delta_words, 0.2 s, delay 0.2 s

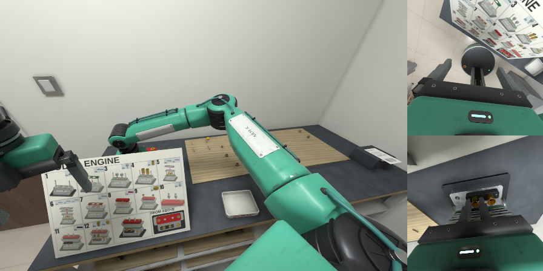R -300 476 456, -2 98 21, -99 0 -12, 19. L -293 241 147, 0 100 0, 85 0 53, 110. Base. Head -32 33. Camera 558, 0 55 84, 100 0 0

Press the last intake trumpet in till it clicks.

R down 1 tipaway 0 open 14 L right 0 tipaway 0
